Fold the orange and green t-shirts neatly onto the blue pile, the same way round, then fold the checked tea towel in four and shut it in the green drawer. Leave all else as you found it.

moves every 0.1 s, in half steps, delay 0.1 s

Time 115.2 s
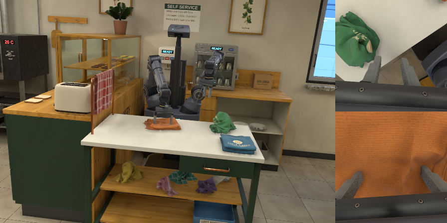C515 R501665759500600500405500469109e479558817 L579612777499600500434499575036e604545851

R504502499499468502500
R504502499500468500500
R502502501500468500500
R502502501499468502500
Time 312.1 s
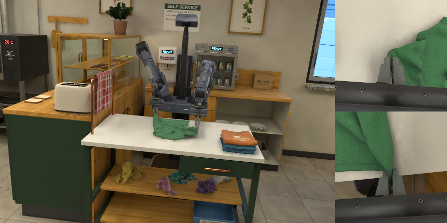C515 R487662807500600500401500515005e455535828 L557652705496598479402500520003e577557785

R524502495 L543526489
R524500496 L545524490500496500500
R521500498 L546524490500494500500
R520502497 L542522491
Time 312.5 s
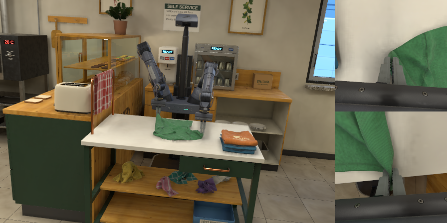C515 R492663805500600500401500515005e458536825 L566658703497598480402500518003e582561782

R513502498 L526512495
hold
hold
hold
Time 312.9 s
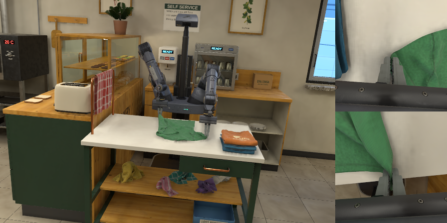C515 R495663804500600500401500515005e460536823 L572661701497598480401500516004e584564781

hold
R499502502 L502506501
R499504502500502500503 L502512501500498500505
L499510502
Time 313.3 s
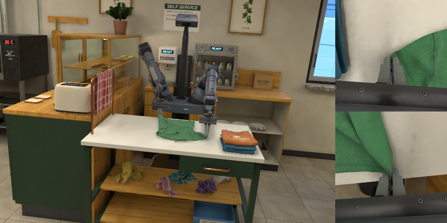C515 R494663804500600500401500515005e460537822 L572662701497598480401500516004e584564780

R501500502500500500508 L499502502500500500509
hold
hold
hold
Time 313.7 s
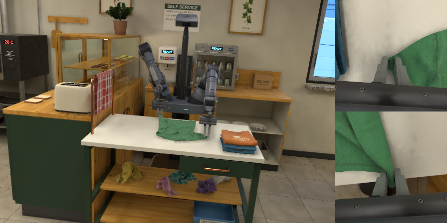C515 R494664804500600500401500516013e460537822 L572663701497598480401500515013e584565780

R500498500500500500506 L499498502498500499507
hold
R499500502500500500507 L499498502500500500506
hold
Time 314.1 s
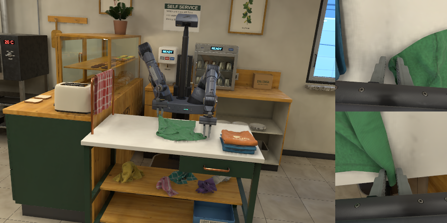C515 R494664804500600500401500516025e460537822 L572663701497598479401501515025e584565780

L501500502
R489500503 L508500502
R477500506 L516498503
R473502507 L518498501
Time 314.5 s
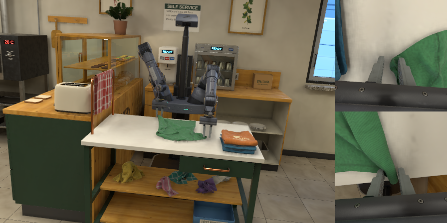C515 R493664805500600500401500516026e459537822 L573663701497598479401501515026e584565780

R476502505 L519500499
R474502505 L521500500
R474498505 L518498503
R485482500 L510480509
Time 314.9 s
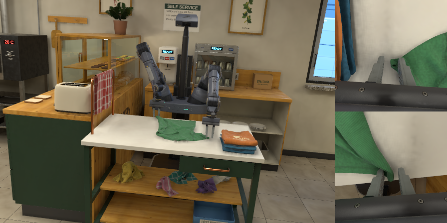C515 R487664806500600500401500515026e456537825 L578664701497598480401500515026e587565780

R498464493 L502462515
R503452490 L501454519
R503452490 L500456521
R503454488 L498456520e496466520
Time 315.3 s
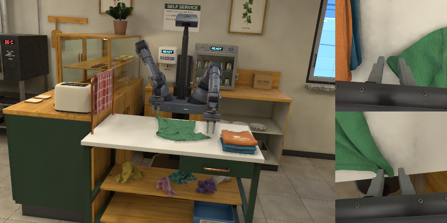C515 R486656804500600500401500516026e453533832 L578656704497598479401500515026e588560783

R504456485498500499500 L497458526e495464524
R509468463496496499500 L490472555504500501500e497454532
R518480438496494501500 L483484589506500500503
R523486428496494501500 L478490604509500498500
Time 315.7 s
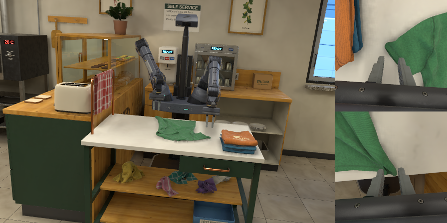C515 R488648797500600499401501514026e453531838 L577649713497598481401500515026e588550789

R524486424496494501503e503522459 L479492608509500498500
R523486428494494500500e503522461 L480492607509500498500
R521486427494494500500 L479494608509500498503
R522486425494494500500 L479492608509500498500
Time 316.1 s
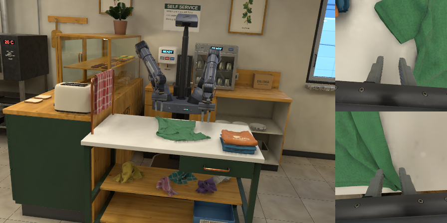C515 R493645778500600495400500509029e454536827 L572647740498599487401500515029e586535803

R523486428494494500500 L478492606508500500500
R523486426494492500500 L477492608508500500500
R523486426494492500500 L480492607509500498500
R523486426494494500503 L480492607509500498500
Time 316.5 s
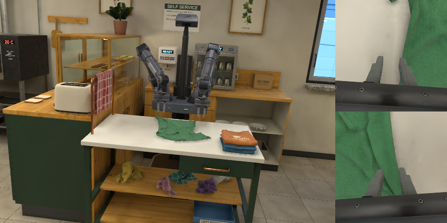C515 R497643764500600492400500504029e457539821 L568646760499600492401500515029e586529812

R523484426494494500500 L479494608509500498503
R521486427494494500500 L480494605509500498500
R525488426492494500500 L479494600509500498500
R541498437492494500500e529534458 L483504566
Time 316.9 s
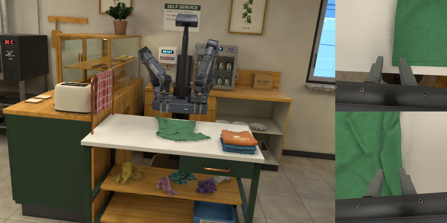C515 R502640747500599488400500499031e461545812 L564645782500600498401500515032e587523823

R558510442494496500500e540540455 L489516530
R564518444494498500500e551540454 L492522512
R563518447492498500500e551538461 L491522508
R564516450492496500500 L491522510
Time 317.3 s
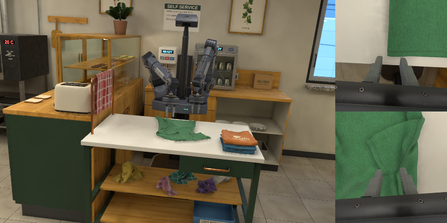C515 R514643734501599483400500496032e469553803 L562648789500600500401500515032e585523825

R562516451494496500500 L491520510
R538510469 L496510507
R510502493496500499500 L499502504
hold
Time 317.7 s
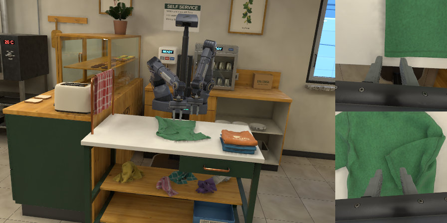C515 R524646725501598480400500495032e480561796 L560652790500600500401500515032e581524822

R499498504
hold
hold
R499498502
L498500501
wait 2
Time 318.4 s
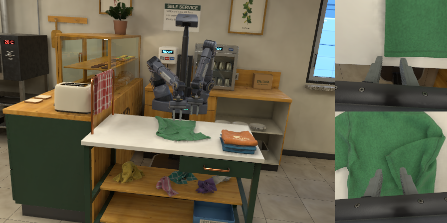C515 R524646725501598479400500495032e479560797 L560652790500600500401500515032e581524822

hold
R502512494500502500500 L502510501
R506528487500506500500 L502522501
R507536483500506500500 L502528501
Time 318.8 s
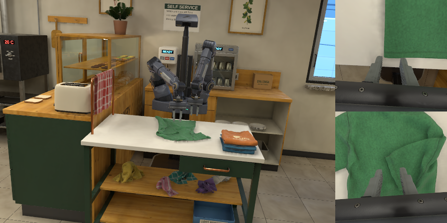C515 R524648724501598479400500496032e480561796 L560654790500600500401500515032e580525821

R505532483500506500500 L501526502
R504532485500506500500 L501526502
R506530487500506500500 L501526502
R504526493 L501522502
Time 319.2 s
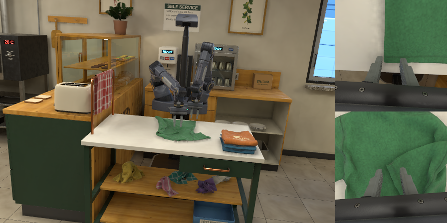C515 R525655720500598480400500501032e484567793 L560660790500600500401500515032e577528815

R501522498 L499518502
R499520502 L499516502
R499520502 L500516500
R499520502 L499516502
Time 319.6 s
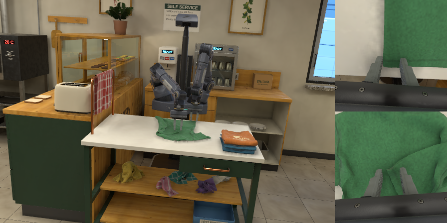C515 R526661719500598480400500502032e485571791 L561664790500600500401500515032e574531811

R499518502 L499514502
R499512502 L499508502
R499504502500500500496 L499504502500500500495
hold
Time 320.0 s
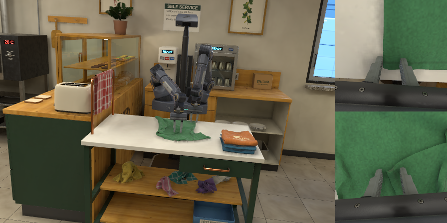C515 R526664719500598479400500502032e486573790 L560666790500600500401500515032e573532809

R498498501500500500491 L498504501500500500490
L495504503
R496498501498500499487 L495504503501500498490
R495498503 L497504503501500498496
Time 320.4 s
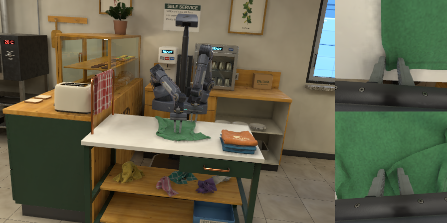C515 R526664719500598479400500502019e486573790 L560666790499600500401499515022e573532809

R497498503500500500494 L495504503501500498490
R498498501 L497504503
R498498501500500500496 L497504503500500500497
L495504503
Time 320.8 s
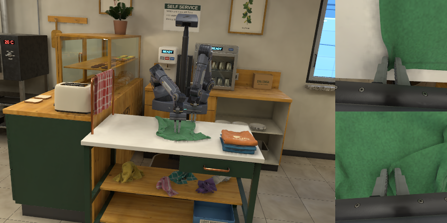C515 R525664719500598479400500502008e485573790 L559666790500600500401500515009e572533809

R498498501500500500497 L495504503500500500497
L494504505
R498498501 L494504505
R497498503
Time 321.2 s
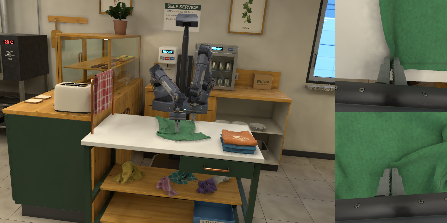C515 R524664719500598479400500502002e485573790 L558666791499600500401499515005e572533809

R497498503 L495504503
R498498501 L497504503501500498490
hold
hold
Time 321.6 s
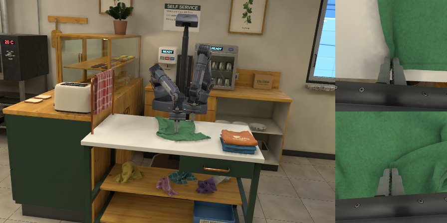C515 R524664720500598479400500502002e484573790 L557666791500600500401500515004e570533810

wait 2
R499496502
R494488500 L499502502
R488478499 L499500504
R485472500 L499498504
R485472500 L499494502
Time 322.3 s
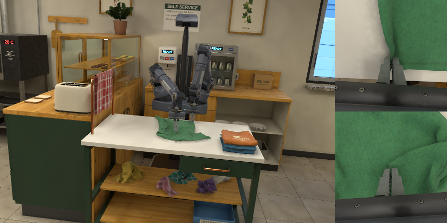C515 R522662719500598479400500502002e483571791 L557666791500600500401500515004e571533810

R485472500e484492504 L499494502
R487476501e487494502 L499494502
R491484502e493496502
Re498500499
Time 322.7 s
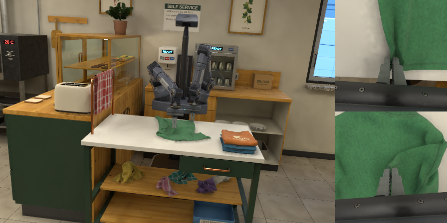C515 R519656719500598479400500502002e480569792 L557665791500600500401500515004e571532810

hold
hold
hold
L499498502
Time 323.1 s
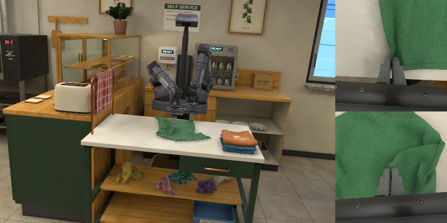C515 R519656719500598479400500502002e480568792 L557665791500600500401500515004e571532810

hold
hold
L501498502
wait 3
R486480498
R474462497498500501500
R470454496496500501500
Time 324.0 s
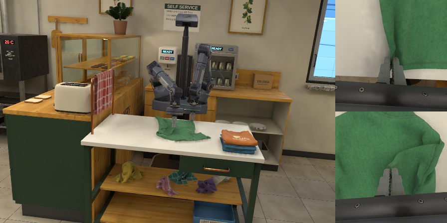C515 R518654719500598479400500502002e479568793 L557665791500600501401500515004e571532811

R471456498
R470456496498500499500
R470458496498500499500
R470456496
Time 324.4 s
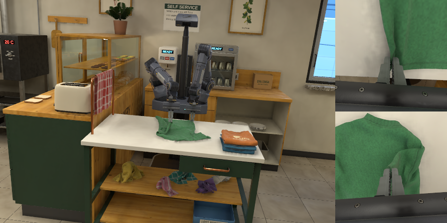C515 R511644717500597477400500501002e474561796 L557665791500600501401500515004e571532811

R470454497498500501500
R466456496496502501500
R460460495494502500500
R457460492492502500500
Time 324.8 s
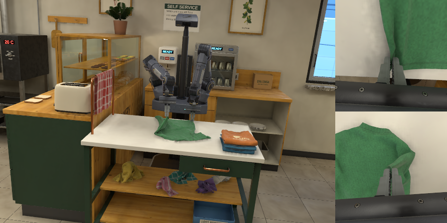C515 R505635716499597475400500502002e471558799 L557665791500600501401500515004e571532811

R459458492492502500500
R460458495494502500500
R460458495494502500500
R460458493494502500500e477492514
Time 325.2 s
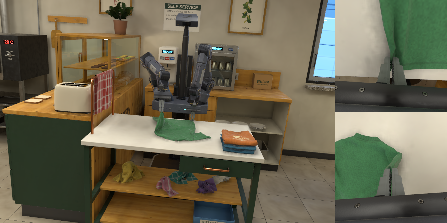C515 R495627715499595470400500503002e466553803 L557665791500600501401500515004e571532811

R459464492494502500500e476496512
R456486496496504501500
R454508499
R454516499500502500500 L499500502
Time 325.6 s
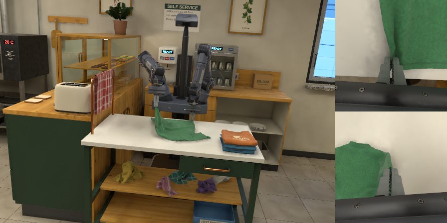C515 R485621713498594466400500506002e460552806 L557665791500600500401500515004e571532811

R454518499
R454518499500502500500
R456518502500504500500
R454518501
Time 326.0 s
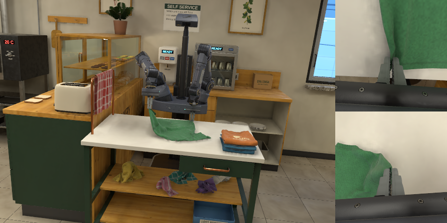C515 R476625713498594466400500507002e457553807 L557665791500600500401500515004e571532811

R456520500
R458528500500502500500
R466536503500504500500
R465542505502504501500
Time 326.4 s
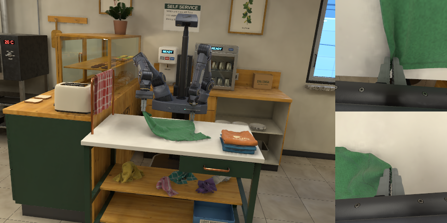C515 R466630712498594466400500508002e453556807 L557665791500600500401500515004e571532811

R467542505
R466540503502502501500
R468540503502502501500
R468540503502502501500
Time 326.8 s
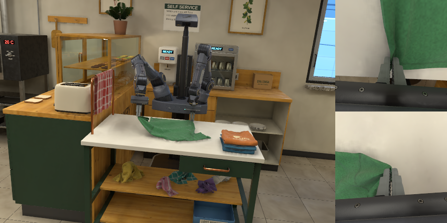C515 R459639713497595468401500510002e449560806 L557665791500600500401500515004e571532811

R467540505502502501500e481532494
R476540505502504501500e483530493
R484540506e489524495
R492538506500502500500e496520493
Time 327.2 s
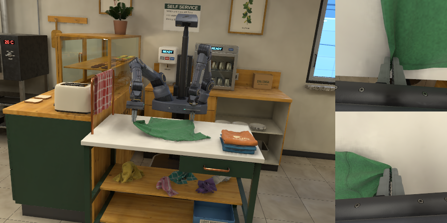C515 R452649714496595470401500513002e446566805 L557665791500600500401500515004e571532811

R491542508502504501500e498522491
R492538506e498520491
R490538507501504498500e496520493
R494522507
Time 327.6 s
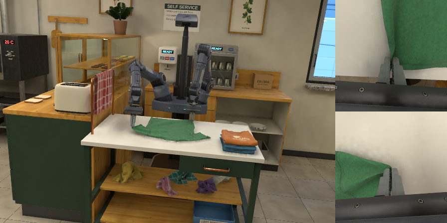C515 R450658715495595471401500514002e445570804 L557665791500600500401500515004e571532811

R499506504500500500500
hold
hold
hold
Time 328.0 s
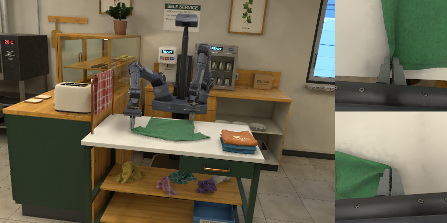C515 R449661715496596471401500515002e444571803 L557665791500600500401500515004e571532811

hold
R502496501
hold
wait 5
R516488511
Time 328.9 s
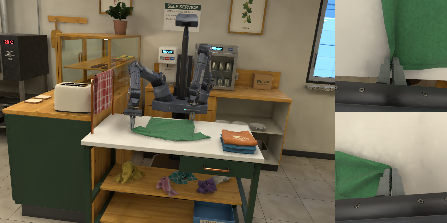C515 R449661715496596471401500515002e444571803 L557665791500600500401500515004e571532811

R532478520
R535470514
R534470504500498500500
R534470499
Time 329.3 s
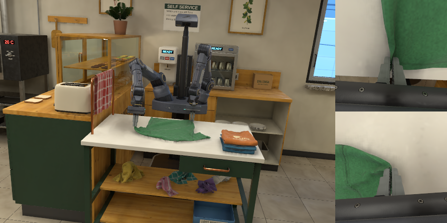C515 R456655717496596471401500515002e447565805 L557665791500600500401500515004e571532811

R531470501500498500500
R531468501500498500500
R532468499500498500500
R538470498500498500500
